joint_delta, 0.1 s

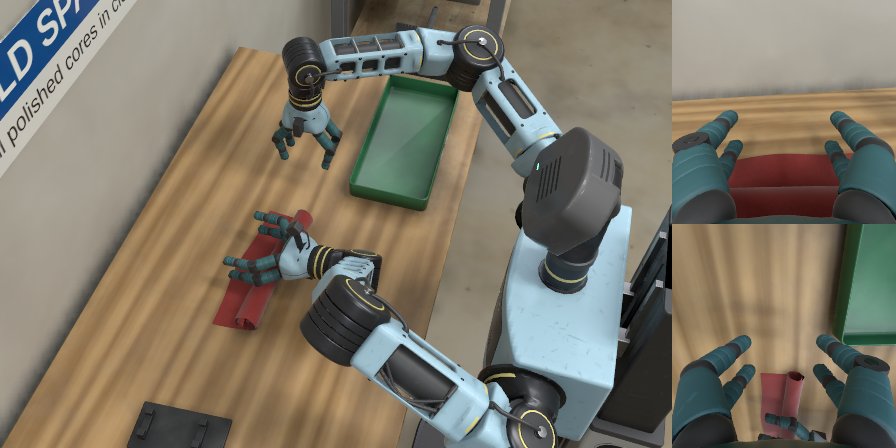R joints 117 44 -108 79 -72 95 32, 539 -270 91, 0 -1 -100, -100 -1 0, 67, tips 18 -42 131, 19 42 131, -19 42 131, -19 -41 131. L joints 120 -4 -132 106 -152 77 44, 574 -43 63, 98 -9 -18, -10 -100 -2, 96, tips 19 56 131, 19 -56 131, -19 -56 131, -19 56 131. Torso joints 564. Base. Camera 171 681 1156, 19 -59 -79, -95 -31 0

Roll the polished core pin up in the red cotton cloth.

R500501500501500500500501t500500500i500500500m500500500r500499500 L512501523532533533498501t500500501i500500500m500500500r500500500 B500500500
